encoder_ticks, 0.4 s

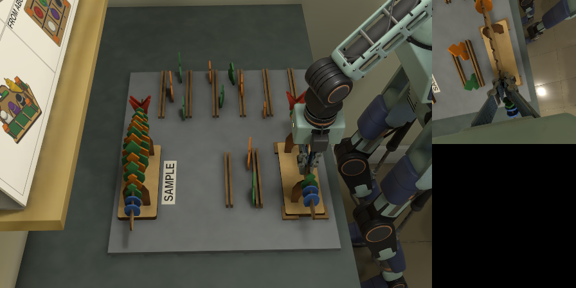R joints -74 45 -42 103 28 49 115, 394 295 118, 1 -16 -99, -100 9 -2, 3. Torso joints 403. Base. Camera 672 1149 1097, -6 -69 -72, -99 10 -1
1206,2563,1576,3222,2368,2608,3361,3,403,0,0,2048

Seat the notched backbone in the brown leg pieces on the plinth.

1202,2591,1574,3202,2360,2621,3379,0,403,0,0,2048
